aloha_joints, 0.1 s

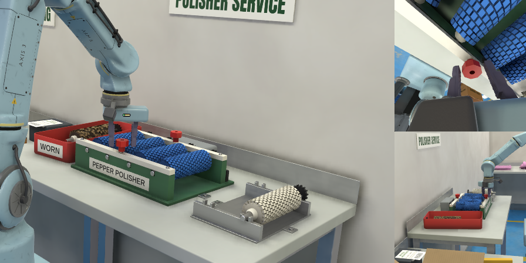R joints -26 7 -14 123 -13 59 -60, 413 83 101, 0 1 -100, 81 -58 0, 41. Torso joints 428. Camera -361 -811 404, 75 62 -22, 65 -76 7
[-0.447, 0.125, -0.238, 2.139, -0.230, 1.026, -1.041, 0.57, 0.428]

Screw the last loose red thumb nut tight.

[-0.393, 0.110, -0.196, 2.157, -0.234, 1.012, -1.456, 0.57, 0.428]
